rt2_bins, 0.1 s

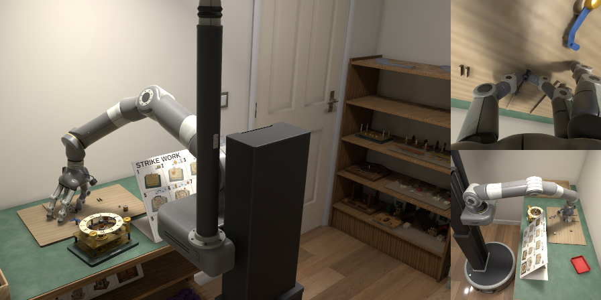R 763 175 35, 7 8 -99, -35 93 5, 10, tips 0 -19 176, 30 95 176, 0 15 178, -30 94 176. Base. Camera -746 699 842, 71 -61 -35, -65 -76 3

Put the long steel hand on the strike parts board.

0 128 128 128 128 128 128 255 128 125 129 128 128 128 128 131 129 128 128 128 128 128 128
